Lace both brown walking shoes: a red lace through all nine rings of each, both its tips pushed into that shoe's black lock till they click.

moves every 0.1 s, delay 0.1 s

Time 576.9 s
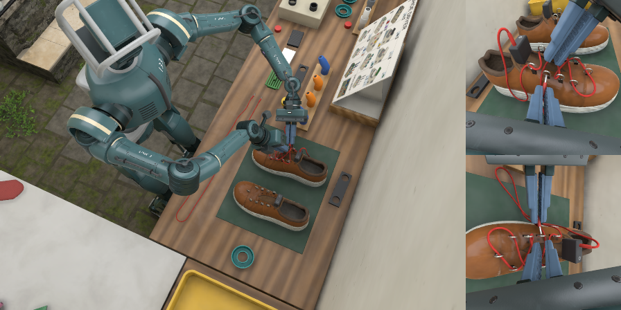C566 R543826405559580506580442488008e464754349 L550830413497549413411538524005e509778517

R503504501507505511500 L498497494
R502505500505504511500 L497498494
R503505500504503510500 L497497493e503495496
R503505500504503508500 L497497492
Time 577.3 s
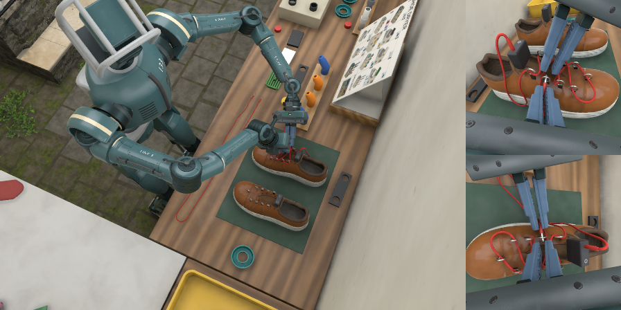C566 R545828405546588509588457478008e466757352 L549829410497548412411538524005e509777516

R502504500502502505500 L497498495
hold
hold
hold
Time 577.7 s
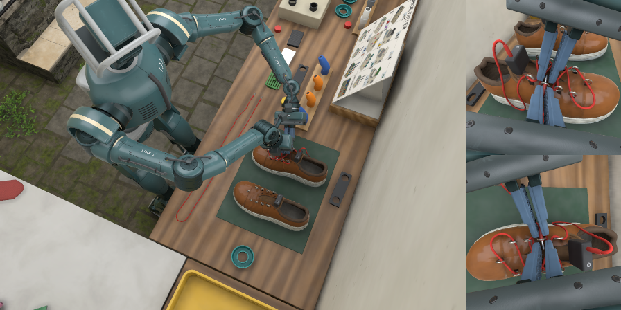C566 R545829405542590510589461476008e466758353 L548828409497548413411538524005e510776515

R500500500500500500495
hold
hold
hold
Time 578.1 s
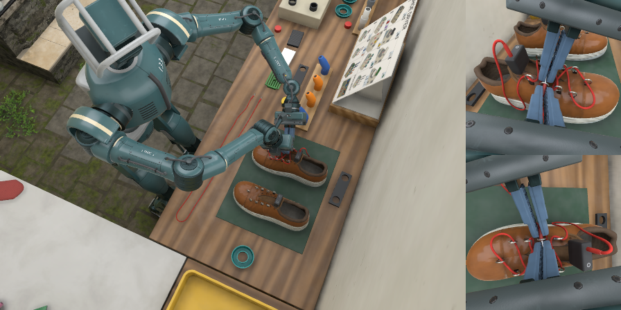C566 R545829405542590510589461476002e466758353 L548828409497548413411538525005e510776515

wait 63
L501500500500500500510
L501500500500500500505
hold
hold
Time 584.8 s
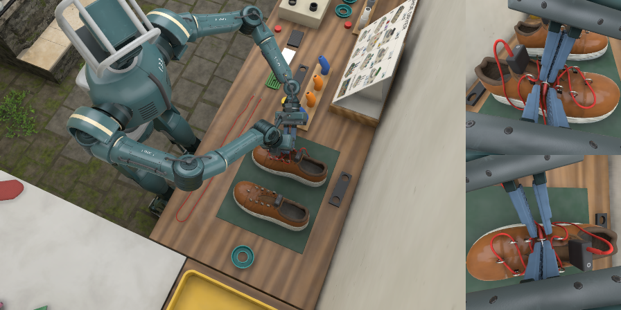C566 R545829405542590510589461476002e466758353 L548828409497548413411538525009e510776515

R499499498
R497497493498501500500
R495495489496502501500
R494493488495502501500
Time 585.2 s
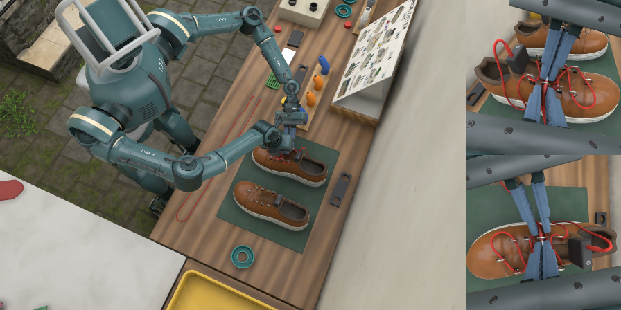C566 R544828402542591507589461476002e466756352 L548828409497548413411538525009e510776515

R493493489496502501500
R494491490497501501500 L500500501
R493491491500500501500 L499497503
R493490491503499499500 L499492508501500499500
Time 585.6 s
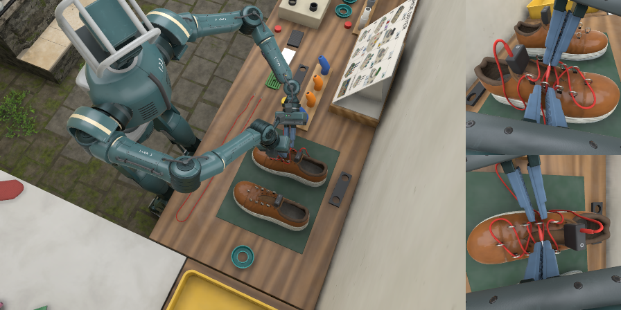C566 R541824398541591503589461476002e464753349 L548828409497548413411538525009e510776516

R494491492505498498500 L497487507502500499503
R496494495505498499500 L492482501503499499500
R498497499503498500500 L488482490504498499500
R499498500 L486485477
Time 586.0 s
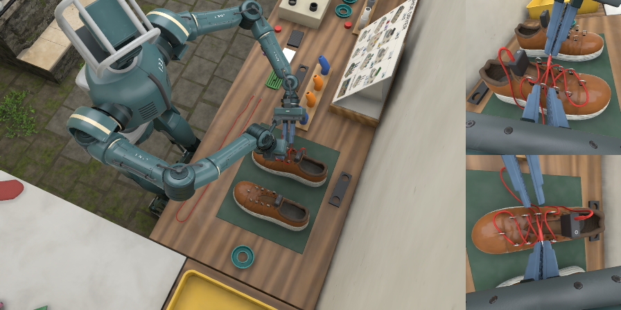C566 R539821396542590509589461476002e461752343 L546822410498551414411539525012e510769518

L488489475502499500500
L494495486
hold
hold
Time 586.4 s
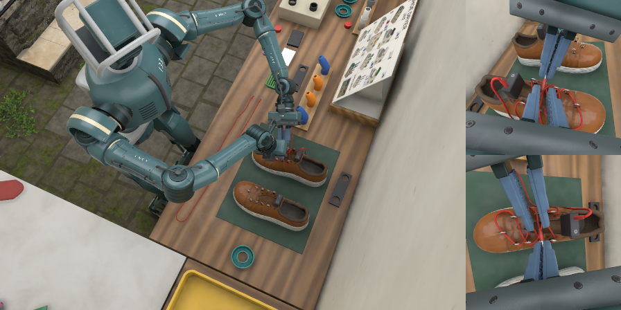C566 R539821396542590510589461476002e461752342 L542818403500554416411538525012e512765514

L500500500
R500500500 L500501498
L499502495499500499500
L499504494
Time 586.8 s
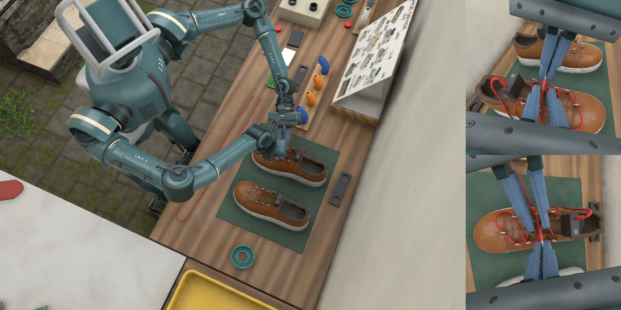C566 R539821396542590510589461476002e461752342 L542819402500553415411538525012e512766514

L500505493
L500504494
hold
hold
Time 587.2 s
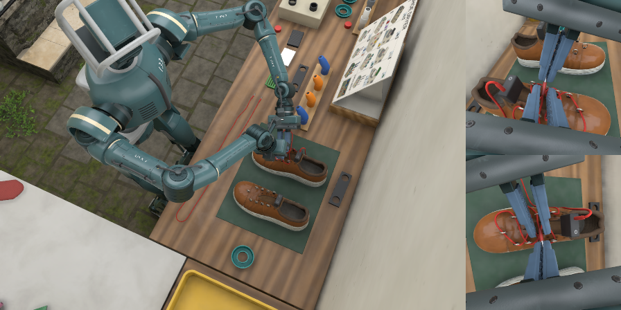C566 R539821396542590510589461476002e461752342 L542820400500553415411539524012e513767512

L500499500500500500488
hold
hold
hold
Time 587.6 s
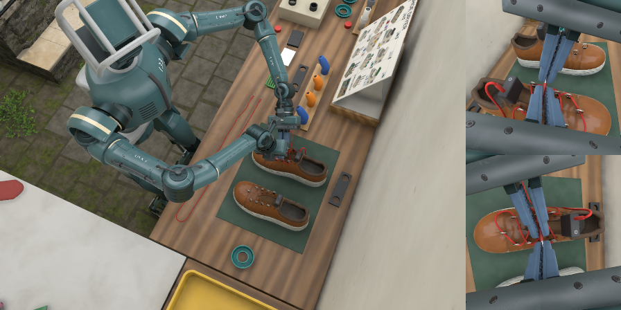C566 R539821396542590510589461476002e461752342 L542820400500553415411539524004e513767512

L500500500
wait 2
R500500500501500500510
R500500500501500500507
hold
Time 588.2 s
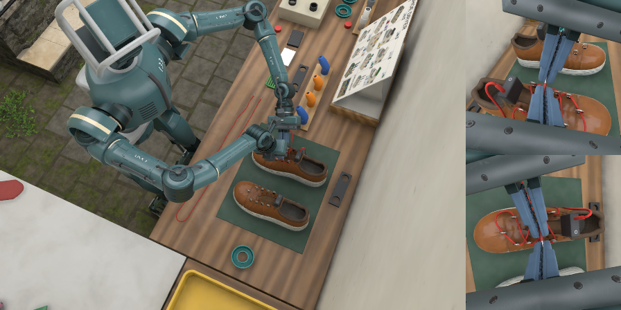C566 R539821396542590511589461476008e461752342 L542820400500553415411539524003e513767512

hold
R498497499
R494490495
R494488493500500498500 L500500500501500499500
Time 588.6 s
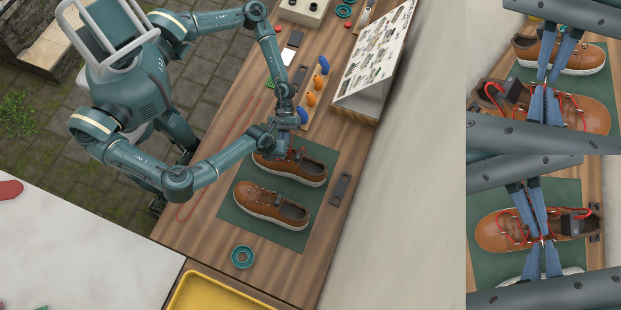C566 R538818394542590511589461476008e460751341 L542820400500553415411539524003e513767512

R497494493502500495500 L501500500504500497500
R500500495505501491500e490500485 L502499499507500496500
R502503495507501487500e495500491 L503498499511500494500e507462483
R503502496509500483500e484511478 L504498500515499492500
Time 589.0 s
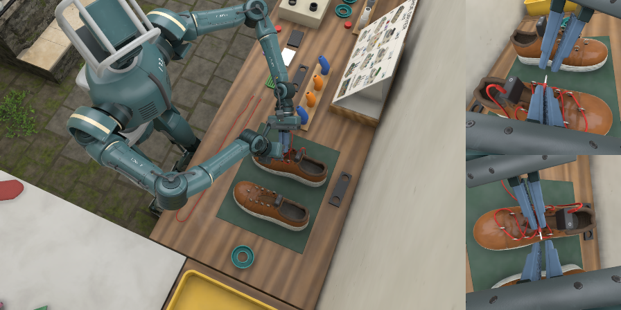C566 R538818393556581517582450472008e456750335 L542820400504563422414542529003e515758508

R502503497511499481500e482527475 L506497502517499491500
R502504497512499480500 L506497501517499491500e500458470
R503503499512500480500 L507497501517500491500
R504504499511500481500 L507498501517500492500e497472471
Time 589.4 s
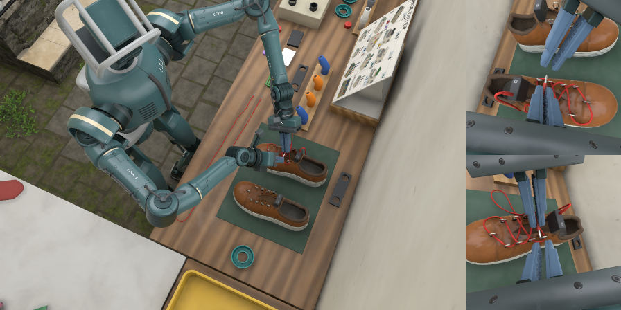C566 R539819392574561529568436463008e448764325 L545819400513577438419545538003e515739495

R505504498511499481500e473561491 L507497500517500493500e496480473
R504504499510498483500e471567499 L507497500515500494500e497488478
R503506498507499487500e472564507 L507498500511500495500e499495485
R504508495504501492500e478550511 L506501500507500497500e501503492
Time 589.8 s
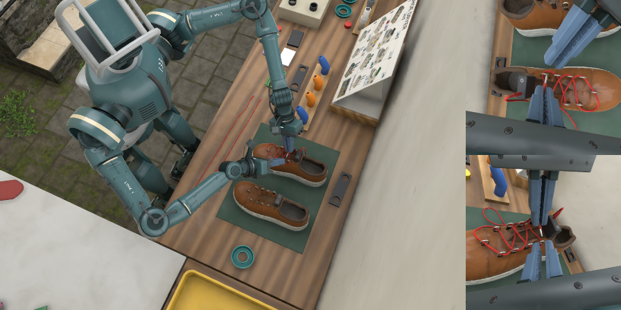C566 R540821392585538538552428455008e436790324 L547818400521587456423543548003e514733486

R504512494502501496500e486533511 L505509500e504512498
R503512496e493518507 L504511499e505514502
Re497508504 L502507500
hold
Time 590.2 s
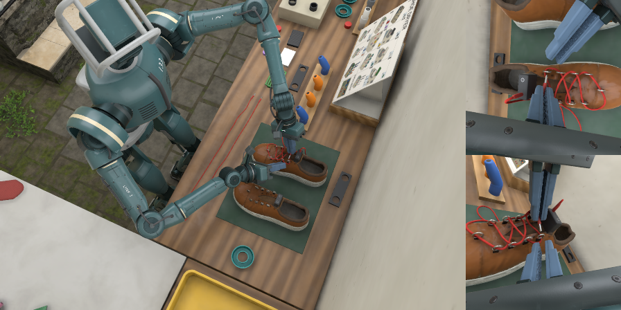C566 R541825390586534537550427453008e432799327 L549821400521588458424542549003e516737486

hold
hold
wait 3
R500500501
hold
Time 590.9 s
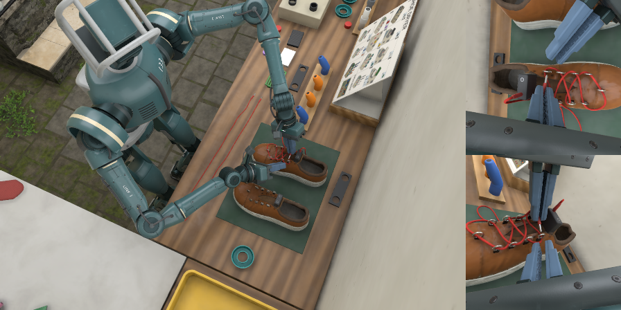C566 R541825390586534537549427453008e432799327 L549821400521588458424542549003e516737486

hold
hold
R502501500503498507500e509485495 L500502498
R504502501506495514500 L500503497e502508501
R505501500507494515500 L499504496499501500500e503510501
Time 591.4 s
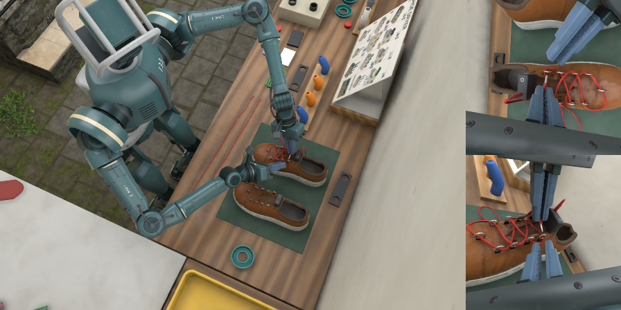C566 R542826391581541542558434452008e437792325 L549822399521588458424542549003e516739485

R504502500506495513500e522453495 L499503496e502508500
R502502501505496510500 L499502495e501505498
R502502501504497508500 L499502496e501505498
R502501500504498507500e515469505 L498502496e501505498
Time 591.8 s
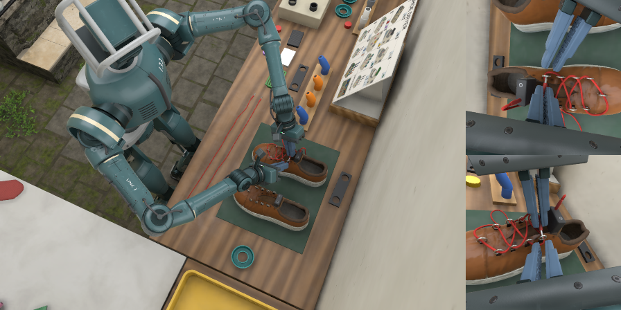C566 R543827391572549549569447451008e445774324 L549823398521588457424542549003e517741485

R504502500503498507500e509487505 L498502495e501504499
R504504501504497507500e502509505 L497501493e501505496
R502503503504497506500e499518504 L497502494e501505497
Le501504498
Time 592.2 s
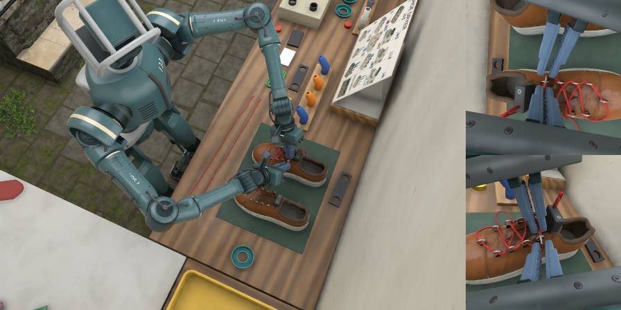C566 R545828391565553554576457451008e447774326 L548823395521588457424542549003e517744484

hold
hold
hold
R500500500
R500500500500500500492
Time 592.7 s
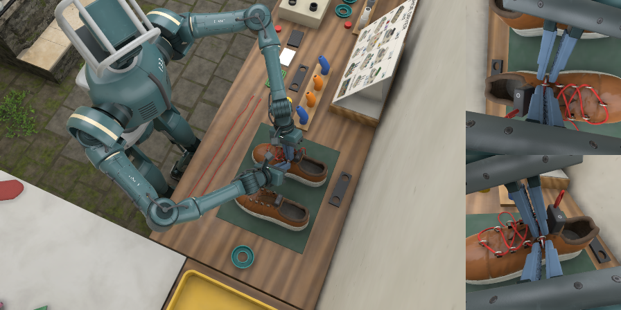C566 R545828391564553555577458451008e447775326 L547824395521588457424542549003e517744484

hold
hold
hold
hold
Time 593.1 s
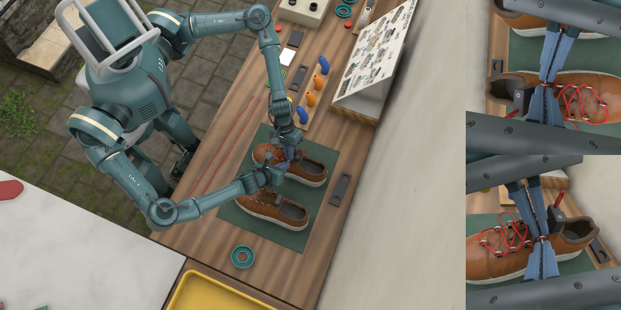C566 R545828391564553555577458451002e447775326 L547824395521588457424543549003e517744484

hold
hold
L499500500500500500510
L499500500500500500505
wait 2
R499500498
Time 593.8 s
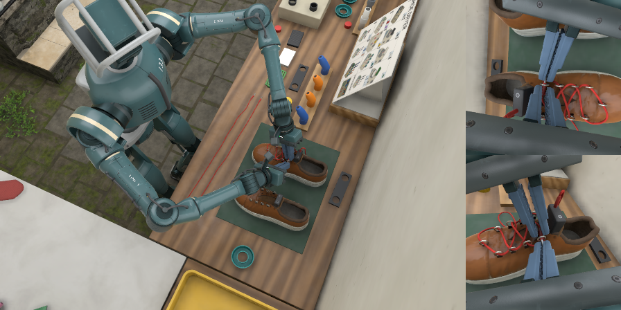C566 R545828391564553555577458451002e447775326 L547824395521588457424543549007e517744484

R497502493498501501500
R494502489495503503500
R493501488493504505500
R492499488491504506500
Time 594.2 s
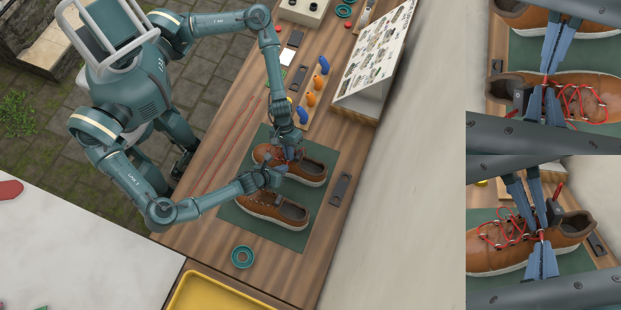C566 R543828387564559549576458451002e448767325 L547824395521588457424543549007e517744484

R490498488491505506500 L500500500
R490496488492505506500 L499496501
R490496488493504505500e497482498 L498491504
R491496491495502503500e494492495 L497489504498501501505
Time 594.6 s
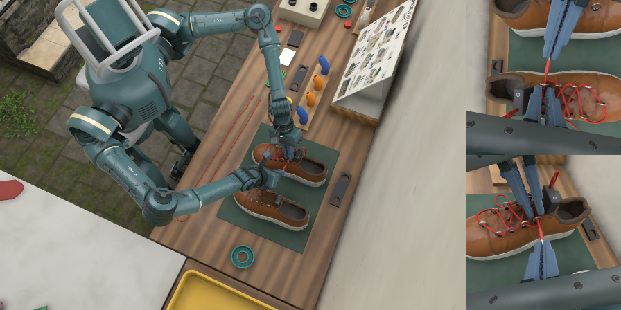C566 R538827381561570537577458452002e449753326 L547821396521588457424543549007e517743485

R493495494498500502500 L496491501494502504500
R495494496499498501500 L496494498489504506500
R496495498500497500500 L496497497486505508500
R497496499500496500500 L495498496485505509500
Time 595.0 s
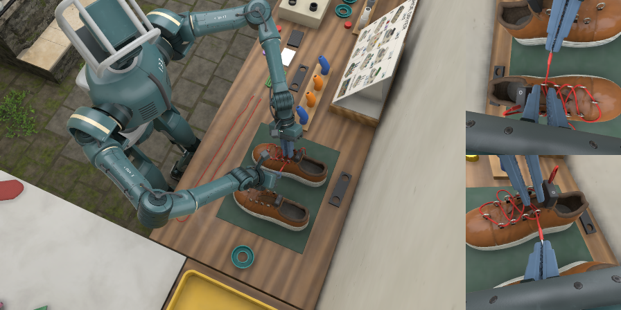C566 R536825380560571537578458454002e446751324 L545819395512582444423543547012e517748493

R497497498500496500500 L495498495484505509500
R498496498500497500500 L494499494484506508500
R498497499500498500500 L493500492485506508500
R498497500500498500500 L492500490486505508500
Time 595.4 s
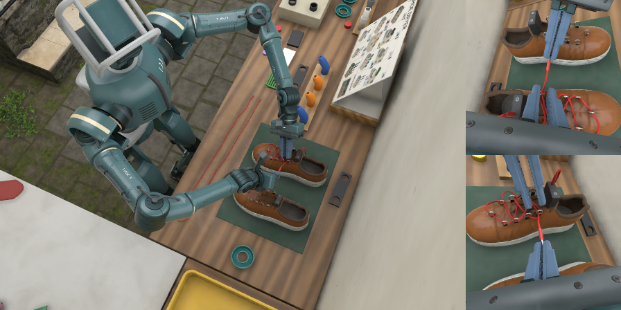C566 R535823379558571540580458458002e445752322 L543818393497568426421544543012e517762500

R498498500500498500500 L491500488486505508500
R499498500500498500500 L490500487486506508500
R499498500 L489500485486506508500
R499499499500499500500 L492500488489504506500
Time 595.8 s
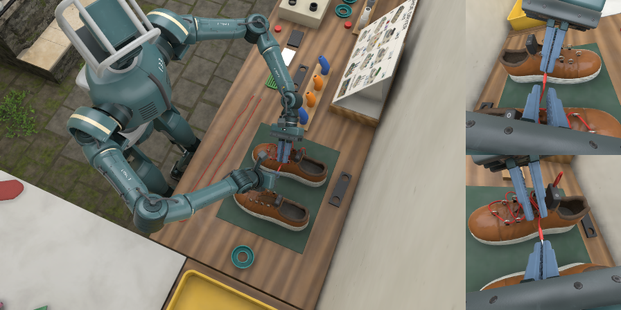C566 R534822379557571541581458460002e444753321 L538818387482548414419543541012e515776500

L496500494494502503500
R500500500
hold
hold
hold
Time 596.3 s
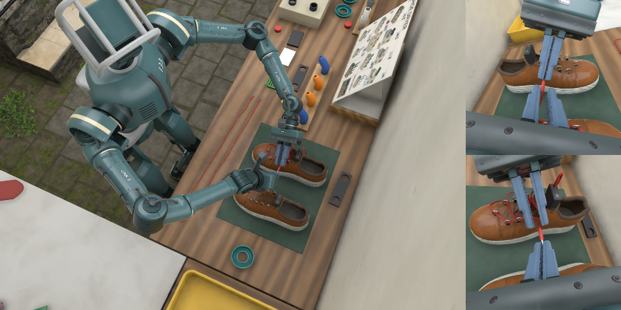C566 R534822379557571541581458460002e443753321 L538818386481545413419543540012e514779499

L500502497499500501500
L501504494497501503500
L500505493
L499503493
L499501495
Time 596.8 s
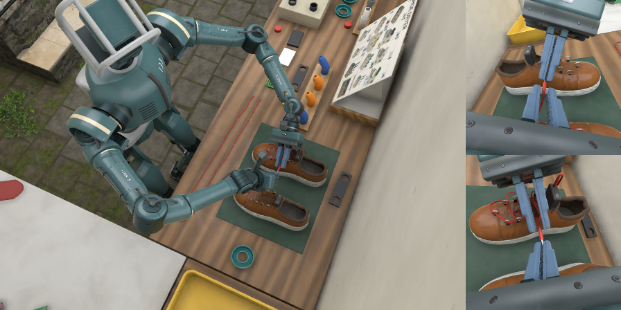C566 R534822379557571541581458460002e443753321 L538819383479542412418542540012e514782496

L499501498
hold
hold
L499501499500501500488
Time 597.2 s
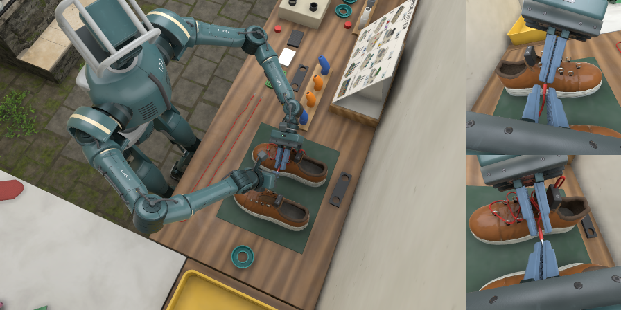C566 R534822379557571541581458460002e443753321 L538819383479542412418542539012e514782496

hold
hold
hold
hold
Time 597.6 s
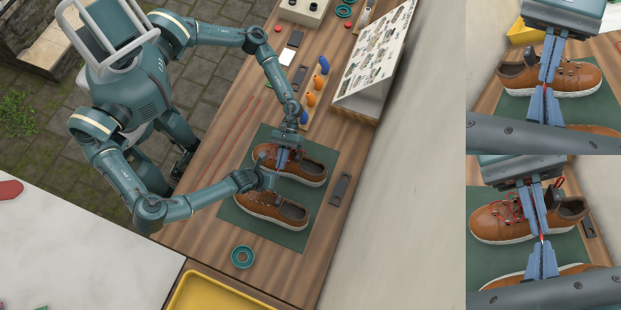C566 R534822379557571541581458460002e443753321 L538819383479542412419542540004e514782496

hold
R500500500500500500510
R500500500500500500507
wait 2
R497497497
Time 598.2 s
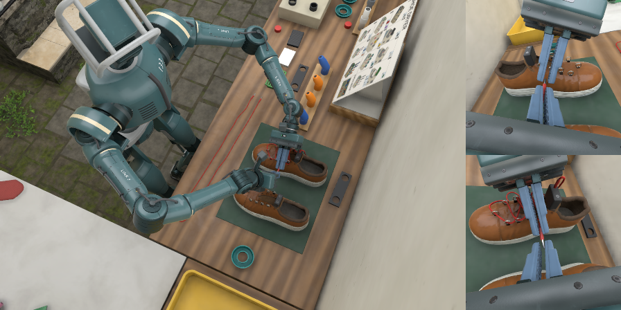C566 R534822379557571541581458460008e443753321 L538819383479542412419542540004e514782496

R492493491
R492493490 L500496500501500499500
R496496494 L502487502504500497500
L507474505507501494500
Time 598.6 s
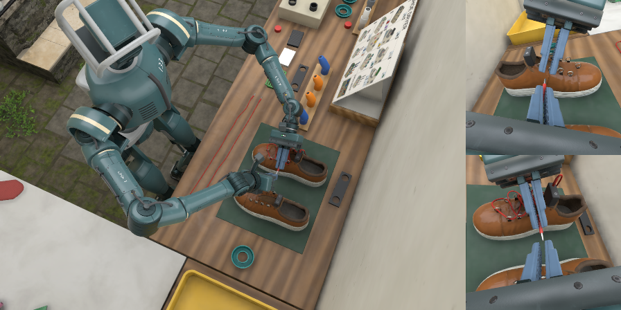C566 R532820376557571541581458460008e440752318 L538817383480545413419543541004e515779497

L511459508510501490500e509454503
L512451511512502486500e507445504
L514449513513503484500
L517454517512503483500
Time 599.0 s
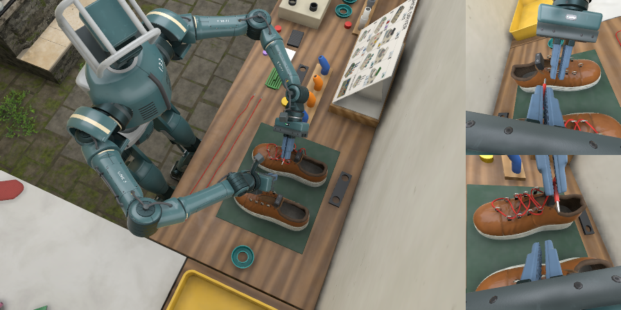C566 R532820376557571541581458460008e440752318 L543795388489564424432551552004e517759498

L519461520510504482500
L523469527509505479500
L528475535508506476500
L532478541508507474500
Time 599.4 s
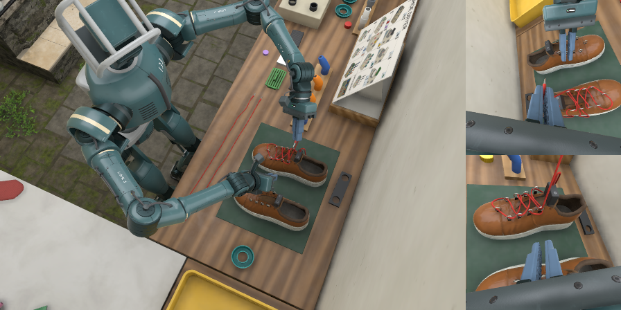C566 R532820376557571541581458460008e440752318 L554783401507574433455563564004e515747503

L533479543509508474500e491484522
L534479544511508474500
L534480545514508473500
L529480538514507477500
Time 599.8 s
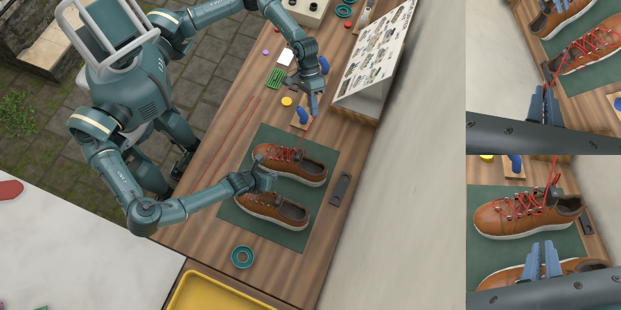C566 R532820376557571541581458460008e440752318 L567775418527577442485563577004e511741513

L519476524510504485500
L510471511505502492500
L504467504501501496500
L500480500501501498500
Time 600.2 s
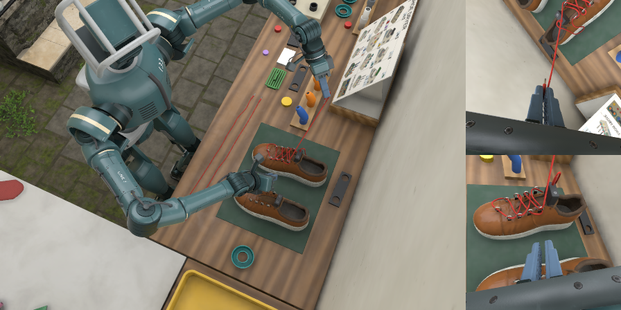C566 R532820376557571541581458460008e440752318 L572763425537577448498556583004e510737514

L498505497504501498500
R500500500 L497529496508502498500
L496545495510503497500e504505494
L495552494511504496500e504506493
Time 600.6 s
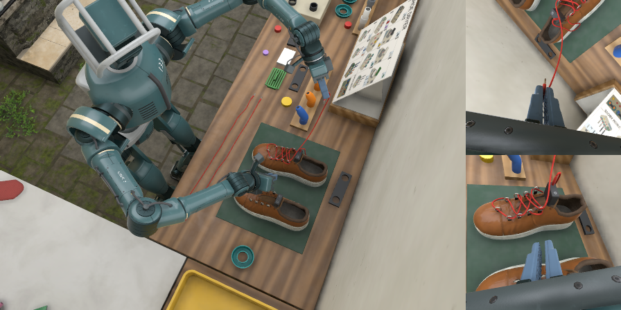C566 R532820376557571541581458460008e440752318 L571775423539581456503546589004e511737512

L494554493511505495500e506509490
R501498500502500500500 L492549489513506495500e508507482
R503494499504500499500 L488536481516507496500
R506487497508500499500 L482523471518508497500
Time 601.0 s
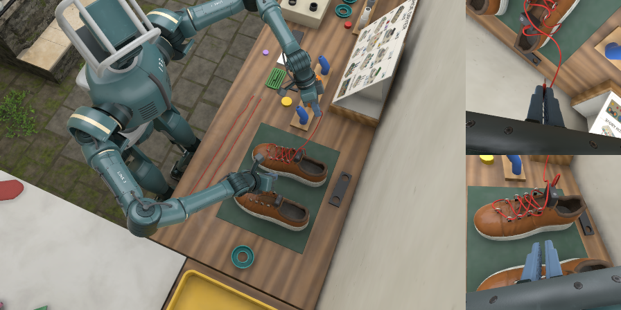C566 R532819376557570543581458459008e439753318 L568793418541586468513529595004e514740504

R510479495514500498500 L478514460519508497500
R513476494517499498500 L478511457517508498500
R513479493516499499500 L479510458513506499500
R510485495513499499500 L483512466508504499500
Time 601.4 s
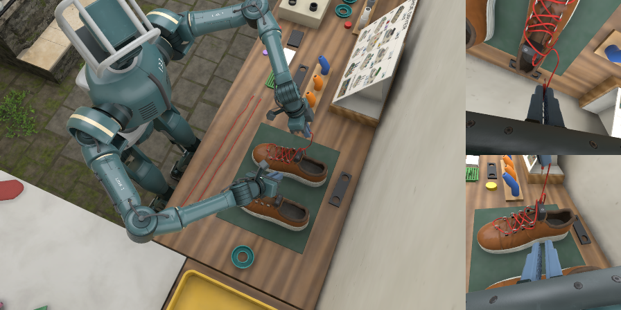C566 R538809373558556559581468451008e436764316 L557799399541590487525503597004e515738481

R507494496508499500500 L488513476
R504500496504499501500 L492515485
R503501498502499500500 L495516491
R502501498 L498513494
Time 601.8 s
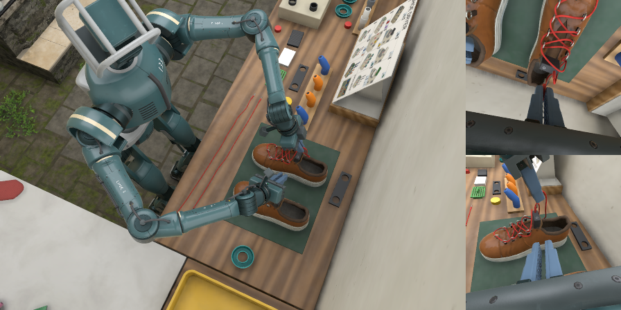C566 R540808372557553563582471450008e437769317 L554805393541590488526502597004e515740472

L499506497
hold
hold
hold
hold
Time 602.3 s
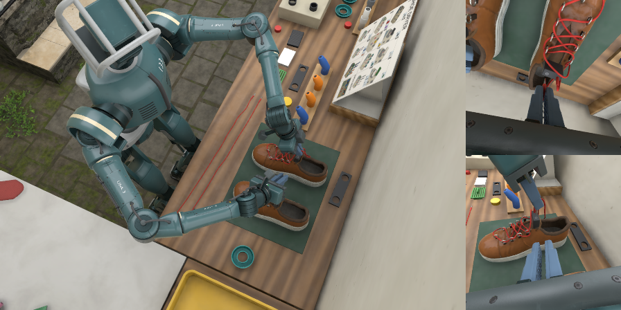C566 R540809372557553563582471450008e437769317 L554806392541590487526502597004e515741471

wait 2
L501503501
L501506501500500501500
L501508501
L501507501
L500506501
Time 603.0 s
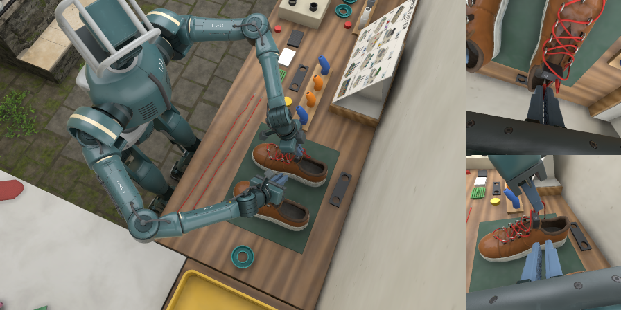C566 R540809372557553563582471450008e437769317 L554809393540591487526502597004e516743471

L500505500
L500505500
L500504500
hold
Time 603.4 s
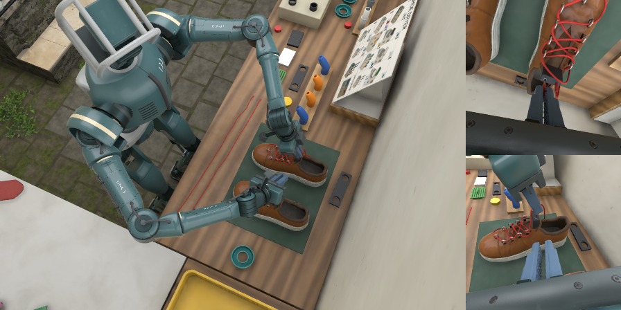C566 R540809372557553563582471450008e437769317 L554811393540591487526502597004e516743471

R500501500
L500502500
hold
hold
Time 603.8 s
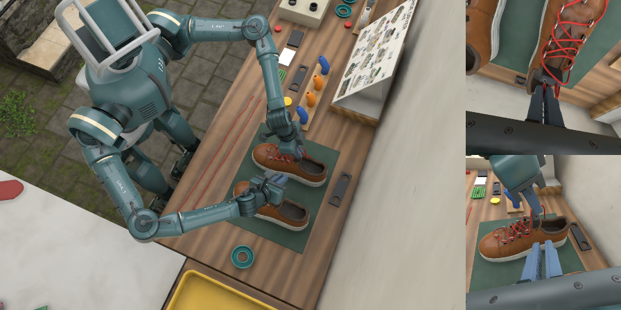C566 R540809372557553563582471450008e437769317 L554811393540591487526502597004e516744471

hold
L500504500
L500507500
L500509500e500501496
L500508500
R501500500501500501500 L500510500
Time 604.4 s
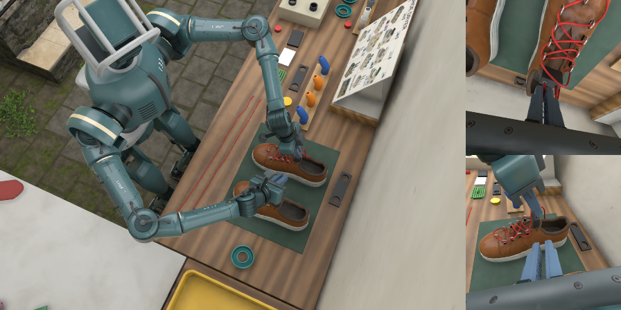C566 R539809372557553563582471450008e437769317 L554812393541590487526502597004e516743471

R501501500 L500512500
R501501500500500500500
hold
hold
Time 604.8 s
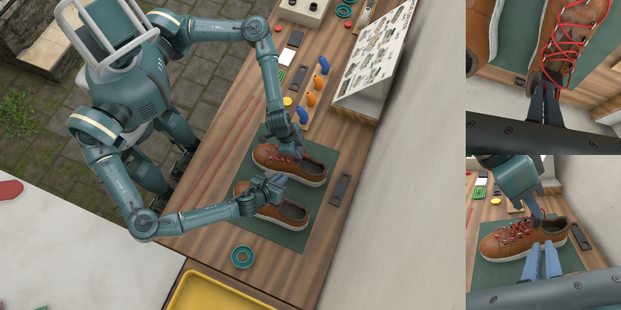C566 R540809372557553563582472450008e437769317 L554813393541590487526502597004e516744471

hold
hold
R501501499
R502501499
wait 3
L500505500
L500503500
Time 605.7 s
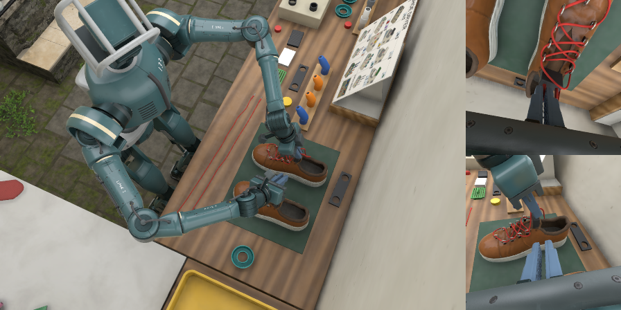C566 R540809371557553563582472450008e437769317 L554813393541590487526502597004e516744471

L500501500
L500499500
L500498500
hold
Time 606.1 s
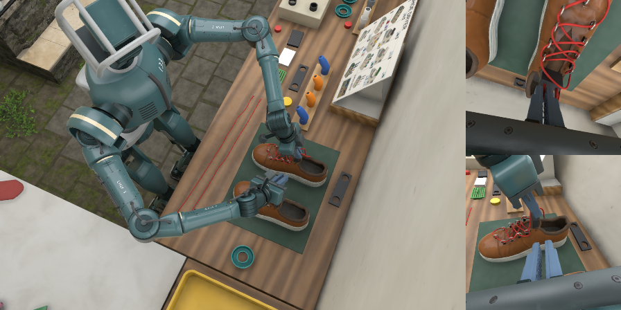C566 R540809371557553563582472450008e437769317 L554813393540591487526502597004e516744471

hold
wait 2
R499500500
R498500500
hold
